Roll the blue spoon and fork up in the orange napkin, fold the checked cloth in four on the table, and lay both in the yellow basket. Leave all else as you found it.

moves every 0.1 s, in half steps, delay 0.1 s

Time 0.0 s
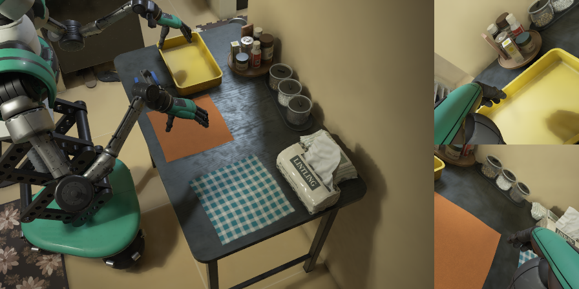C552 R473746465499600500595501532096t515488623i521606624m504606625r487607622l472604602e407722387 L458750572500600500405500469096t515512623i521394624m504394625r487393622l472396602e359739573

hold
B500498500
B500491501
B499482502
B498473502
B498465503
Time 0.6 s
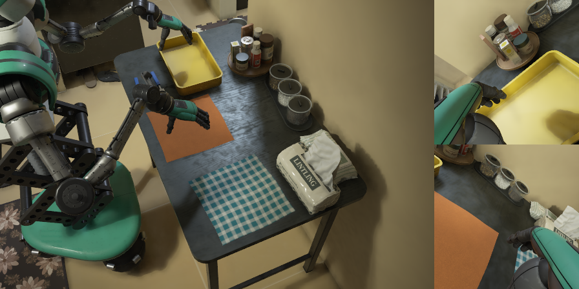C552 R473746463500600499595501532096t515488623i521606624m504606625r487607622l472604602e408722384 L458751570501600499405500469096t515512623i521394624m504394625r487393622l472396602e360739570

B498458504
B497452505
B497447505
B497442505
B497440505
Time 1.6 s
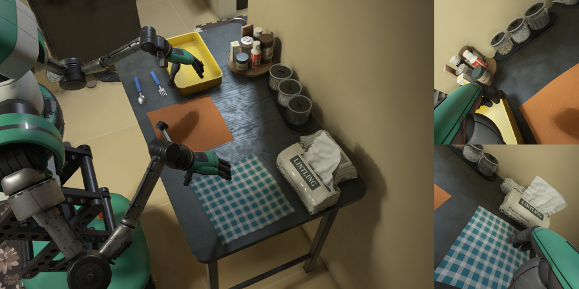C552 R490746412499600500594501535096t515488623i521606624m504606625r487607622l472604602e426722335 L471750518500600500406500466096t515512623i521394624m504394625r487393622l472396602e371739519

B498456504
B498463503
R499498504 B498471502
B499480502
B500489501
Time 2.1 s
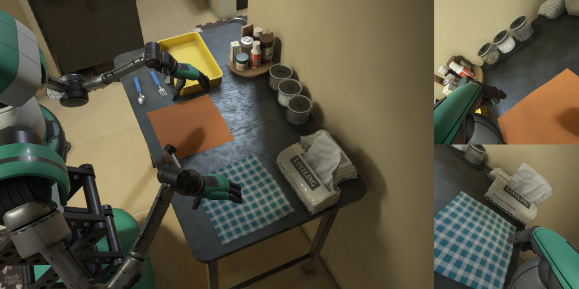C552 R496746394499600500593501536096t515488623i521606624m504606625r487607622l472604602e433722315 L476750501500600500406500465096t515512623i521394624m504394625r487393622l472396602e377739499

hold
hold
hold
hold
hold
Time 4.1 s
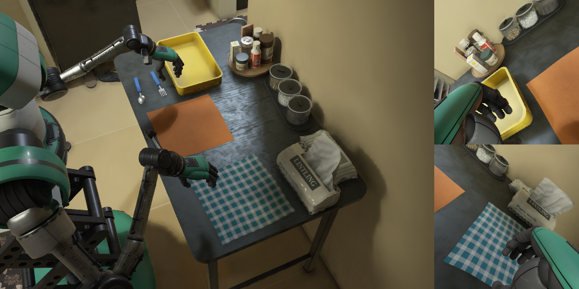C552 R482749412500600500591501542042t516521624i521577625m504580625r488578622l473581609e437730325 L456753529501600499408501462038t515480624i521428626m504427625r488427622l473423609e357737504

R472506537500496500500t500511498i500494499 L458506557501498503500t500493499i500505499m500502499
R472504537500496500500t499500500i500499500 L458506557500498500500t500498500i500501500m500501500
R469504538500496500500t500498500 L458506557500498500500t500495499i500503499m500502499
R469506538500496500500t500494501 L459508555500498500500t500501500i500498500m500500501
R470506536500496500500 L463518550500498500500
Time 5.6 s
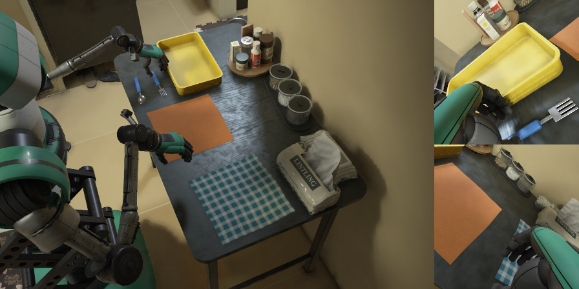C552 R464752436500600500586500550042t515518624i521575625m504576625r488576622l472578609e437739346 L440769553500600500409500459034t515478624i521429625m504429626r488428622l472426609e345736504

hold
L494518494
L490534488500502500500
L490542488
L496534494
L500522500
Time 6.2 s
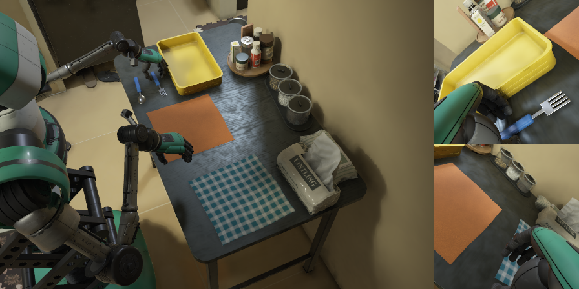C552 R464752436500600500586500550042t515518624i521575625m504576625r488576622l472578609e437739346 L438775551500600500408500460034t515478624i521429625m504429626r488428622l472426609e343737502

L498512499m500499500
hold
Lm500498500
Lt500498500i500501500m500502500r500503500l500503500
L498506499t500496500i500504500m500504500r500505500l500505500
L498500499r500505500l500505500
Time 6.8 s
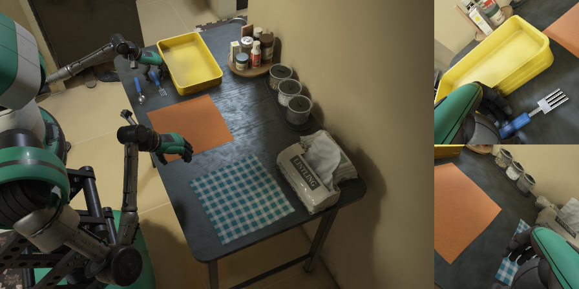C552 R463752436500600500586500550042t515518624i521575625m504576625r488576622l472578609e437739346 L438776551501600500408501460034t515478624i521429625m504429625r488428622l472426609e343737501

L500498500m500505500r500505500l500505500
Lt500497500i500504500m500504500r500505500l500505500
Lt500497500i500504500m500505500r500505500l500505500
Li500504500m500505500r500505500l500505500
Lt500497500i500504500m500505500r500505500l500505500
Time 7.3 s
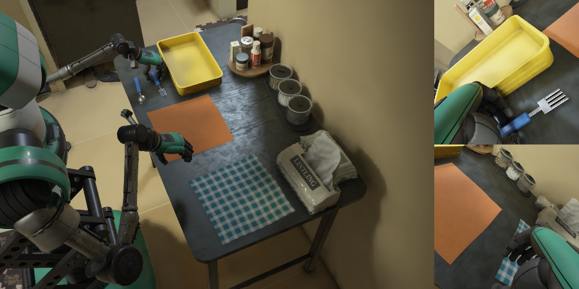C552 R464752436500600500586500550042t515518624i521575625m504576625r488576622l472578609e437739346 L438776551500600500408500460023t515473624i521434625m504436625r488436622l472435609e343737501

Lt500497500i500504500m500505500r500505500l500505500
Lt500497500i500504500m500505500r500505500l500505500
Lt500496500i500504500m500505500r500505500l500505500
Lt500501500i500504500m499500500r500505500l500505500
L500494500i500504500r500505500l500505500
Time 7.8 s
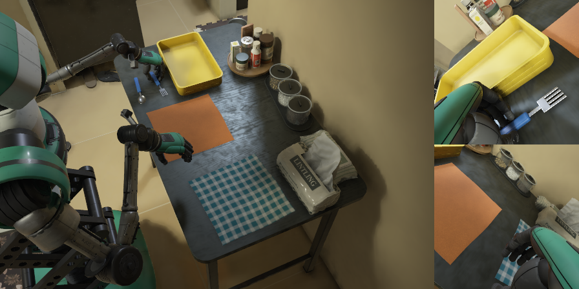C552 R464752436500600500586500550042t515518624i521575625m504576625r488576622l472578609e437739346 L438776551500600500408500460014t515470624i521440625m504443626r488443622l472441609e343737501

L501470498i500505500m500499499
L505446493t500494499i500501499m501502499r500501500l501501500
L522446463500502500500t500486497i500502499m501504499
L544464431500506500500t501480494i500505497m500506498
L559484409500506500500i499508497r500503499
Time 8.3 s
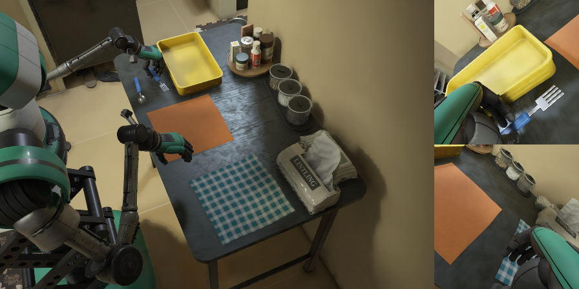C552 R464752436500600500586500550042t515518624i521575625m504576625r488576622l472578609e437739346 L439769550501600500408500460013t516471624i521443625m504443625r487448622l472447609e343736503

L563494402500506500500t500484495i499510496m500506498r501505498
L565498398500506500500
L565498398500508500500i500511496e547522475
L563498397500508500500m501507497r499500500
L563498397500508500500
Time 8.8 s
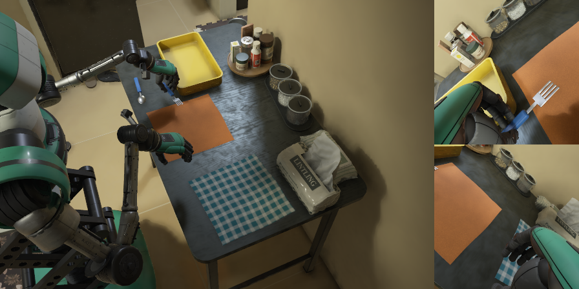C552 R464752436500600500586500550042t515518624i521575625m504576625r488576622l472578609e437739346 L455766523500600500406500466010t516468624i521442625m504444626r488450621l473446609e353740498

L564498400500506500500
L561502403498506499500
L546518427498506499500
L526536458
L510546484
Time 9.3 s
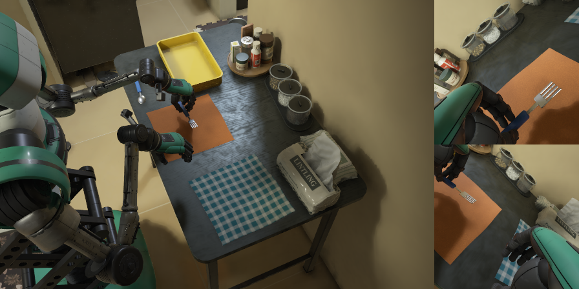C552 R464752436500600500586500550042t515518624i521575625m504576625r488576622l472578609e437739346 L470767498500600500404500472010t516468624i521442625m504444626r487450621l473446609e366744491

L501546496
L498528499
L498510499
hold
hold
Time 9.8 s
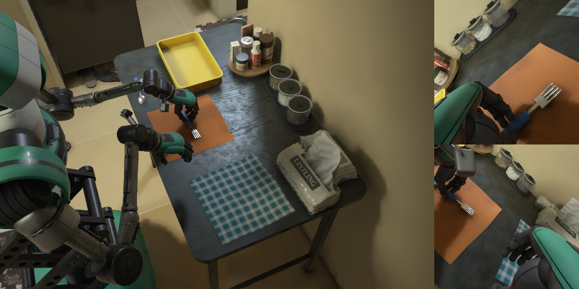C552 R464752436500600500586500550042t515518624i521575625m504576625r488576622l472578609e437739346 L471775496500600500404500472010t516468624i521442625m504444625r487450621l473446609e365745489

L498504499500500500500t500488497i499507498m500505498r500499501
Lt500496499i500502499m500502499r500499500
L498502499t500501500i500499500m500499500
Lt500501500i500499500m500499500r500498500l500498500
Lt500502500i500498500m500498500r500497500l500497500
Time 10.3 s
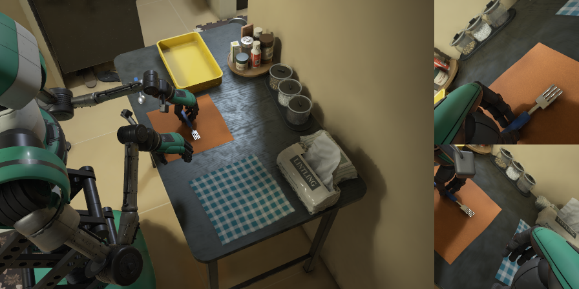C552 R464752436500600500586500550042t515518624i521575625m504576625r488576622l472578609e437739346 L471775496500600500404500472013t516470624i521441625m504443626r487450620l473446609e365745489

Lt500502500i500498500m500498500r500497500l500496500
Lt500505500i500494500m500493500r499492501l500494500
Lt499507500i500491500m500488500r500488500l500489500
Lt499505500r500484501l500487500
Lt499502500r501489501l500489500
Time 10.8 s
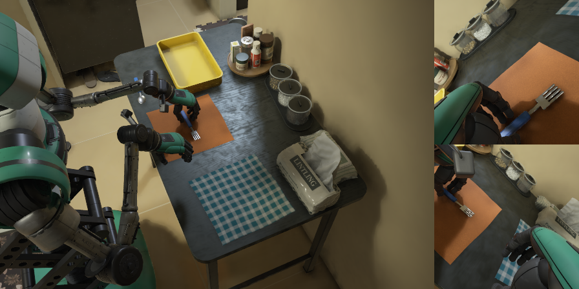C552 R464752436500600500586500550042t515518624i521575625m504576625r488576622l472578609e437739346 L471776496500600500404500472027t516476624i521433625m504434626r487439621l473437609e365745489

Li500498500r501493501
hold
L500494500
L500472500
L496448505
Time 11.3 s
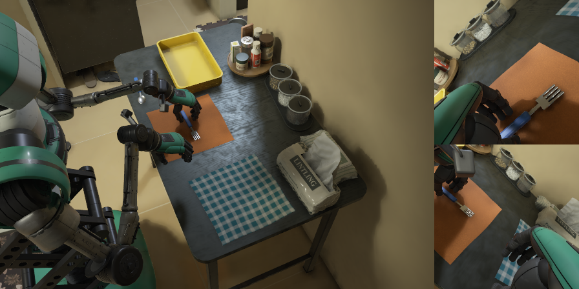C552 R464752436500600500586500550042t515518624i521575625m504576625r488576622l472578609e437739346 L471775496500600500404500472031t515477624i521430625m504430626r488430622l473428609e365745489

L477446523
L456460546
L437480562
L425492571500498500500
L421498576
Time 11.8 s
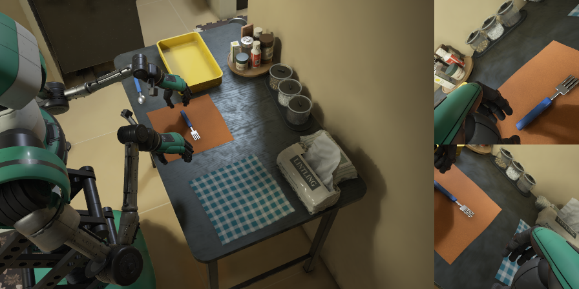C552 R464752436500600500586500550042t515518624i521575625m504576625r488576622l472578609e437739346 L461765506501600500404500472031t515476624i521430625m504430626r488430622l473428609e360743494

L421500576
L421500576499498502500
L421500576
L423498576
L422500574
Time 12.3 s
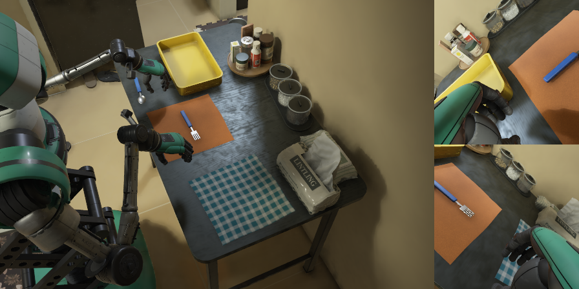C552 R464752436500600500586500550042t515518624i521575625m504576625r488576622l472578609e437739346 L442765526500600500404500471031t515476624i521430625m504430626r488430622l473428609e341738499

L422500574e453482496
L425504571
L444520554
L467538533
L484530514
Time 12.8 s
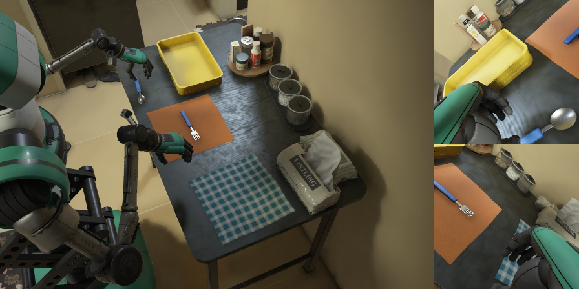C552 R464752436500600500586500550042t515518624i521575625m504576625r488576622l472578609e437739346 L425767543500600500404500470031t515476624i521430625m504430626r488430622l473428609e329734498

L494512504
hold
L501500498500498500500
hold
hold
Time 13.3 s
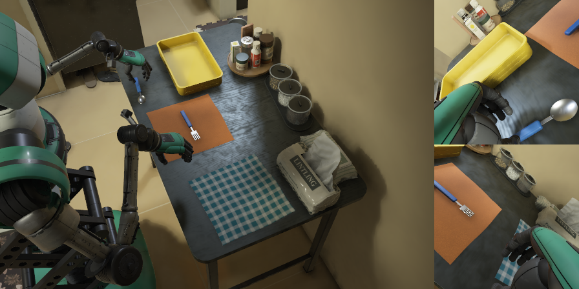C552 R464752436500600500586500550042t515518624i521575625m504576625r488576622l472578609e437739346 L423770544500600500405500470031t515476624i521430625m504430626r488430622l473428609e328734497

L491512490500502500500
L483524483
L486532486
L494530494
L498522499
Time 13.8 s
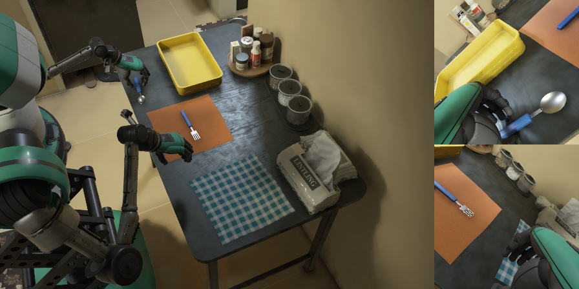C552 R464752436500600500586500550042t515518624i521575625m504576625r488576622l472578609e437739346 L421775542500600500405500470031t515476624i521430625m504430626r488430622l473428609e326735494

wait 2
L500508500
L500506500t500496500i500502500m500503500r500503500l500502500
L500504500t500494500i500504500m500505500r500505500l500505500
L500500500r500505500
L500500500t500494500i500505500m500505500r500505500l500505500
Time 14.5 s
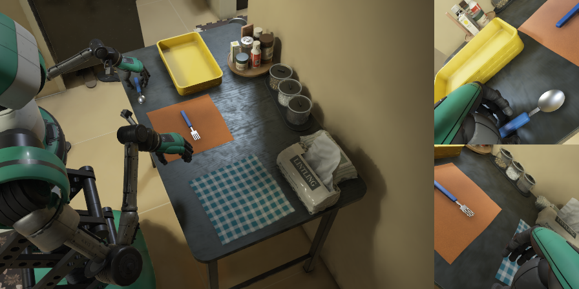C552 R464752436500600500586500550042t515518624i521575625m504576625r488576622l472578609e437739346 L421776542500600500405500470029t515476625i521432625m504432625r488432622l473430609e326735493

Lt500494500i500504500m500505500r500505500l500505500
Lt500495500i500504500m500505500r500505500l500505500
L500500500t500494500i500505500m500505500r500505500l500505500
Lt500494500i500505500m500505500r500505500l500505500
Lt500494500i500505500m500506500r500505500l500505500
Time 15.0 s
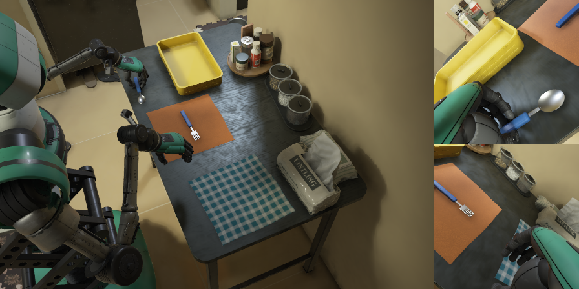C552 R464752436500600500586500550042t515518624i521575625m504576625r488576622l472578609e437739346 L421776542500600500405500470015t515469625i521438625m504440626r488440622l473438609e326735493

Lt500499499i500505500m500500499r500505500l500506500
Lt500491497i500503499m500502498l500504500
Lt501484495i499505498m500503498r500502499
L500496500t502478493i499507497m500505498r500503499
L501470498
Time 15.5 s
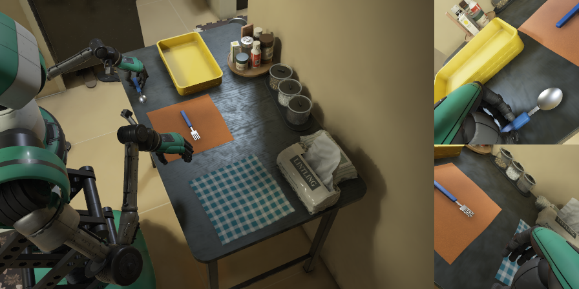C552 R464752436500600500586500550042t515518624i521575625m504576625r488576622l472578609e437739346 L421776542500600500404500470011t515468625i521441626m504442625r488444622l472445609e326735493

L506444494t501481493i500510496m500506497
L531446469t500482494i500511496
L556466439
L574484420
L578492413
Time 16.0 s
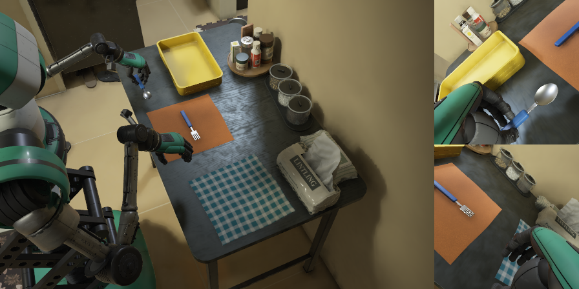C552 R463752436500600500586500550042t515518624i521575625m504576625r488576622l472578609e437739346 L427767535500600500404500470010t516466625i521440626m504442625r487445622l472445609e328735496

L581496410500502500500
L581498410e565528492
L581498410e572530484
L580498408t499482494m500506498r501503499
L580498410
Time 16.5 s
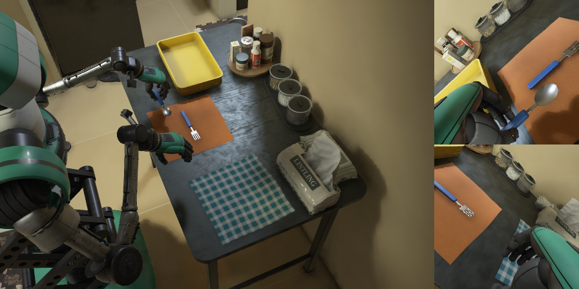C552 R464752436500600500586500550042t515518624i521575625m504576625r488576622l472578609e437739346 L447766512500600500404500471010t516466625i521440626m504442625r487445622l472445609e344741494

L576502415
L557516436501502498500
L533534461
L512546485
L503546497t498482494i499511496
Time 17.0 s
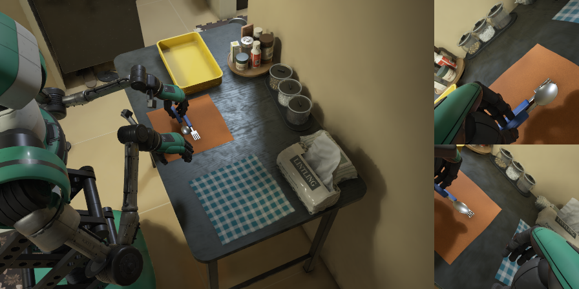C552 R464752436500600500586500550042t515518624i521575625m504576625r488576622l472578609e437739346 L463769494500600500404500472010t516466625i521440626m503442625r488445622l472445609e359745489

L500530500
hold
hold
hold
hold
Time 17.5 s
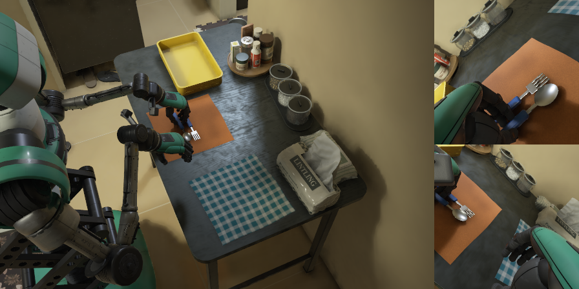C552 R464752436500600500586500550042t515518624i521575625m504576625r488576622l472578609e437739346 L463775493500600500404500472010t516466625i521440625m503443625r488445622l472445609e357746487

R497508514 L496500501t498486495i500508497m501504498r500502499
R496516528e505502521 L494500500t499495498i500503499m500501499r500501500
R495520537 L494500498t500501500i500499500m500499500r500499500l500499500
R495520537 L494496498t500501500i500498500l500498500
R496518535 L491476497t500501500i500498500m500498500r500498500l500497500
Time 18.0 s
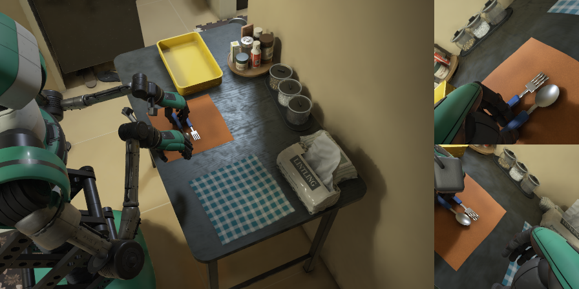C552 R463756442500600499587501550042t515518624i521575625m504576625r488576622l472578609e437739350 L462775493501600500404501472013t516468625i521439625m503441625r488445622l472445609e356746487

R496518535501500498500 L486454497t500502500i500497500m500497500r500497500l500497500
R496520535 L473448509500502500500t500505500i500495500m500494500r500492500l500493500
R495520537 L456458527500504500500t500509500i500490500m500489500r500490499l499486500
R495518537 L434476548500506500500t499512500i500487500m500486500r500487499l500482500
R494518534 L421496561500508500500t499509499i500491500
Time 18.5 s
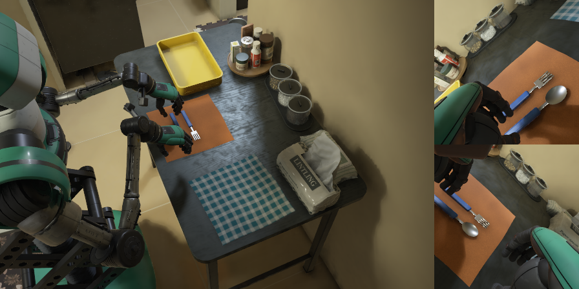C552 R462761451500600499587500550042t515518624i521575625m504576625r488576622l472578609e436740357 L455766496501600500404501474028t516475625i521431625m503433625r488436622l472433610e353745490

R494520534503500499500 L432520554500508500500r500490500l501492500
R495520532 L454536539500506500500
R498524523 L478528520
R501524515 L494512506
R500526506
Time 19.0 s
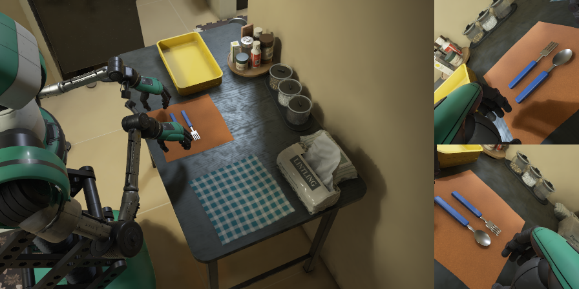C552 R461767459501600500587499550042t515518624i521575625m504576625r488576622l472578609e435741363 L443770506501600500402501479042t515482624i521425625m503424625r488424621l473422610e337740493

R499522502
R499514497
hold
hold
R500500500
R500502500 L498502499
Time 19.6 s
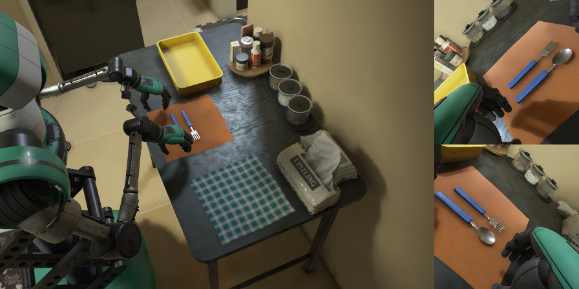C552 R461770459501600501586499550042t515518624i521575625m504576625r488576622l472578609e434742363 L443771506501600500402501478042t515482624i521425625m503424625r488424621l473422610e337740493

R496514499 L492512497
R491526495 L488524493
R493530495 L489530494
R499526497 L495528496
R500516500 L500518500
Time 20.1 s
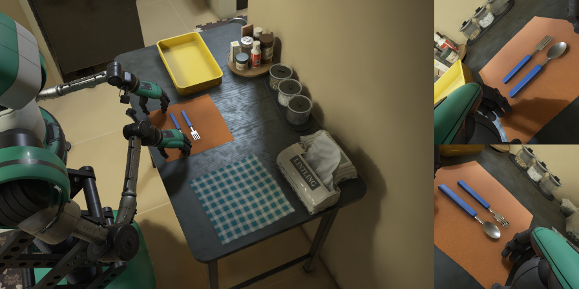C552 R460775459501600501587499550042t515518624i521575625m504576625r488576622l472578609e432742362 L441775505501600500402501478042t515482624i521425625m503424625r488424621l473422610e334740491

hold
Lm501500500
hold
Rt500502500i500497500m500498500r500497500l500497500 Lt500497501i500503500m501503500r500503500l500501500
R502504501t500505500i500495500m500496500r500495500l500495500e507496498 L502504501t500495500i500505500m500505500r500505500l500503500
R506502502i500495500m500496500r500495500l500495500 L504502501
R508500503i500495500m500496500r500495500l500495500 L508502503t501495500i500505500m500505500r500505500l500503500
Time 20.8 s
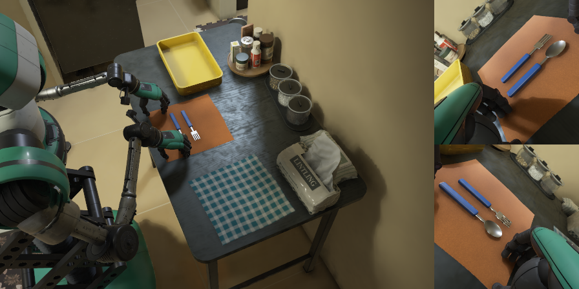C552 R460776459500600501586499550039t515519624i521572625m504574625r488574622l472576609e432742362 L441776505501600500402501478039t514482624i521427625m504427625r488426621l473423610e334740491

R507500505t500504500i500495500m500496500r500495500l500495500 L508502503t501496500i500505500m500505500r500505500l500503500
R507500505t500504500i500495500m500496500r500495500l500495500 L508502503t500496500i500505500m500505500r500505500l500503500
R507500505i500495500m500496500r500495500l500495500 L506502502t500496500i500505500m500505500r500505500l500504500
R505502504t500504500i500495500m500496500r500495500l500495500 L506502502t500496500i500505500m500505500r500505500l500504500
R505502504t500504500i500495500m500496500r500495500l500495500 L506502500t500496500i500505500m500505500r500505500l500505500
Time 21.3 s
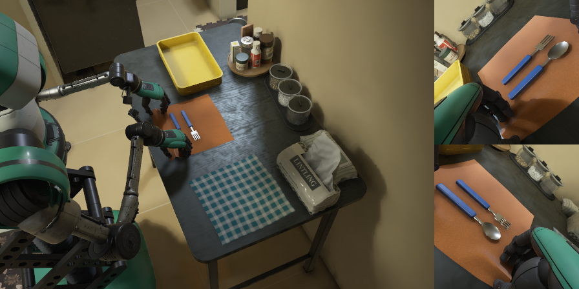C552 R462776460501600500587499550027t515525624i521565625m504568625r488566622l472568609e433742362 L443776506501600500402501478026t515476624i521435625m504435625r488434621l472428610e336740491

R506500502t500504500i500494500m500496500r500495500l500495500 L506502500t500495500i500505500m500505500r500505500l500505500
R508502503t500505500i500494500m500496500r500495500l500495500 L508502501t500495500i500506500m500505500r500505500l500505500
R508502503t500505500i500494500m500496500r500495500l500495500 L508502503t501495500i500506500m500505500r500505500l500506500
R505502504t500505500i500494500m500496500r500494500l501494500 L506502502t500495500i500506500m500505500r500505500l500506500
R505502504t500505500i500494500m500496500r500494500l501494500 L506502502t500495500i500506500m500505500r500505500l500506500
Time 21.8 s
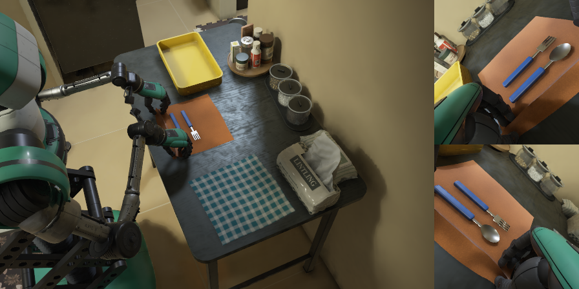C552 R463776460501600501587499550014t515530624i521557626m504562625r488558622l472560609e434741363 L445776506501600500402501478013t515470624i521443626m504442625r488442622l472435610e338741492

R508502503t500505500i500494499m500496500r500494500l500494500 L506504502t500495500i500506500m500505500r500505500l500506499
R508502503t500505500i500493498m500496500r500494500l500495500 L506504502t500495500i500506499m500505500r500505500l500506499
R506502502t500505500m500496500r500494500l500495500 L506502500t500495500i500506499m500505500r500505500l500506500
R503502503t500506500m500496500l500496500 Lt500494500m500505500r500505500l500505500
R504498501t501507499m500495500 L504500501t500493500r500504500l500505500
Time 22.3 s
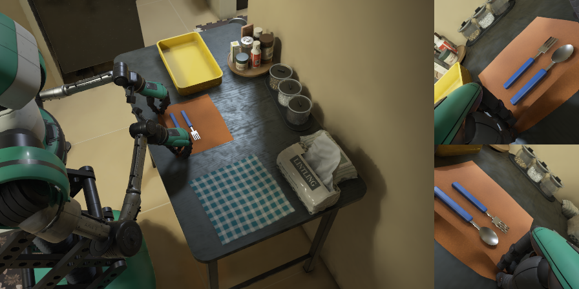C552 R464776461501600501587499550003t514535625i521549625m504556625r487549622l472552609e434741364 L446776506501600500402501478000t515465625i522450626m504450626r488449622l472445609e339741492

R508486503497500503500t501503499m500495500 L508486503499500504500t501495499i499503499m500501499l501505500
R514470507497500508500i499500500m500495500 L515472505497500509500t501489497i499506498m500503499
R525466513496500511500m500495500 L526468510496500511500t502483494i499509497m500505498
R536474513495500513500t501507499i500499500m500500499 L535474515493500512500t502480493i499510496m500506498
R539482514495498515500t502512497i500495498m500500499 L541480517493500512500
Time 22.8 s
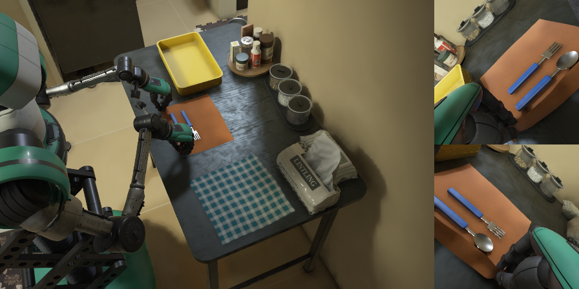C552 R467771462496600498586504550000t514536625i521550626m504549625r488547622l472549609e436739368 L449772507496600498402496478000t514464626i522451625m504452626r488453622l473451609e346741495

R541488515495500515500t502517495i499491497m500499498 L541488515493502514500
R535498515496500511500t502517494i499490496m500497498 L536498513495500513500
R529508513497500509500 L530506511497500509500
R524512511497500509500 L524512509497500508500
R523512508495500507500 L521512508497500508500
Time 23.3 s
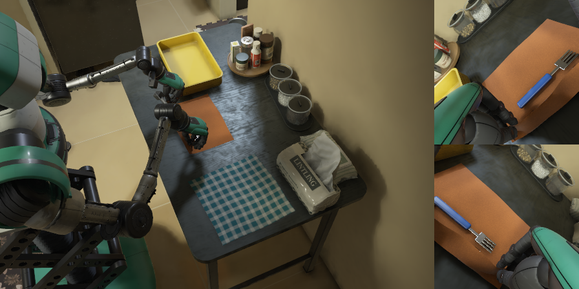C552 R476769466485599494585516550000t514539625i521551626m504550625r488547622l472549609e441735375 L457770511485599494404484479000t515463625i523452625m503453626r488453622l473451609e361740500

R513508505499500504500 L514508503498500506500
hold
R500500500 L500500500
hold
hold
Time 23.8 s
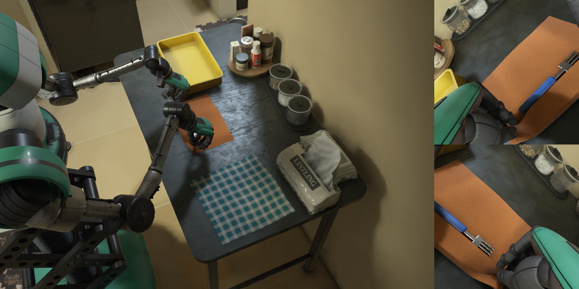C552 R479772467481598493584521550000t515539625i522551626m504550624r488547622l472549609e442733378 L461772512480598492404479479000t515463625i523452625m503453626r488453622l473451609e366739500

hold
hold
hold
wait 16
R504500499503500492500t502514495i498492497m501498499r500501500l500501500 L504500501503502492500t502483494i498507497m501502498r500499500l499498500
R510502502505500485500t501503498i499502500m500507501r499511501l498509501 L509502503505504485500t501494497i499496500m500492500r499491501l498492501
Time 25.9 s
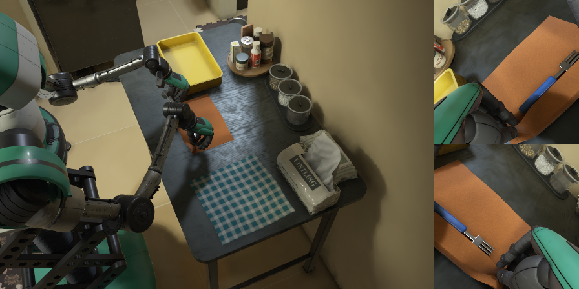C552 R479772467481598493584520550000t515539625i522551626m504550624r488547622l472549609e442733378 L461772512481598493404480479000t515463625i523452625m503453626r488453622l473451609e366739500

R512502502507500481500t501487500i499517500m500519501r499520501l499521501 L513502505507504481500t501510499i500479503m500480501r499481501l498478501
R514502503507500481500t501479500i500521500m500524501r499522500l500523500 L513502505507504481500t501518499i500474501m500477501r499478500l500477500
R513504505506500483500t500478501i500519500m500518500r501515499 L511502504507504481500t501520500i499474499m500478500r501479499
R513504505508500484500t500488500i500512499m500510500r501509499l501508499 L513504505507504481500t500512500i499486497l501492499
R516502504508500484500i500505499m500503500r501507499l501506499 L515504505508504484500i499494498m500494499l501494499
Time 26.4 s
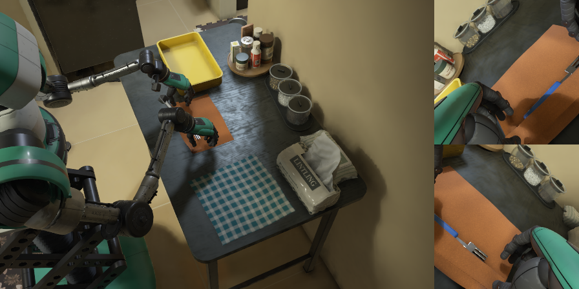C552 R483772468495600498586505550034t515522625i521571626m504572626r487569622l471572610e441735375 L464773513495600498402495482032t515478624i522430627m504430626r487431622l472428610e362740499

R518502504506500483500 L517502506507502486500i500499500r500498500
R519502507505500485500r500503500 L520502509505500485500
R523502508505500487500e508496496 L522502510505500487500
R524500509504500489500 L522502510504500489500
R524500509504500489500 L524500509505500487500
